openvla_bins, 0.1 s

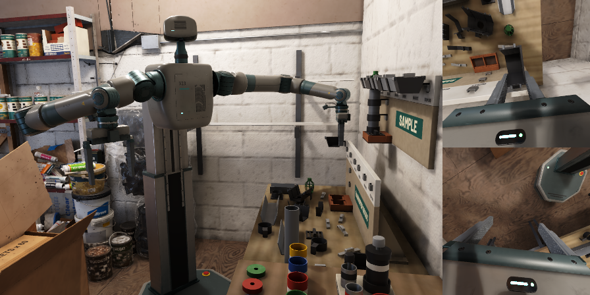R -361 97 1169, 3 98 18, 74 -15 65, 128. L 650 -25 1917, 3 98 18, 22 -19 96, 43. Base. Camera 640, -3 -98 -18

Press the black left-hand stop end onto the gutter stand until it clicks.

128 128 128 128 128 128 255 129 130 128 128 128 128 69 128 128 128
